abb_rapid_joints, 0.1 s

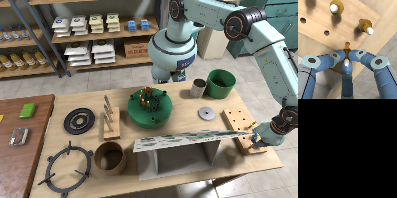R joints 6 68 48 1 60 16, 674 -73 91, 0 0 -100, 92 -38 0, 8, tips 0 -13 147, 9 5 148, -11 6 147. Torso joints 317. Base. Camera 654 -610 766, -52 30 -80, 52 86 -1
MoveAbsJ [6.1,67.9,47.8,0.5,59.8,16.1], vmax, fine, tool0;
g_MoveTo 7.6;
Set_thumb [0.0,-12.5,146.8];
Set_index [9.1,5.3,147.6];
Set_middle [-10.8,5.9,147.3];
Set_torso [317.0];
Set_base [0.0,0.0,0.0];

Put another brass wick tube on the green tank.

g_MoveTo 0.0;
Set_thumb [0.0,-7.5,143.8];
Set_index [1.1,0.3,142.6];
Set_middle [-2.8,2.0,142.3];
Set_base [-0.3,-0.1,0.0];
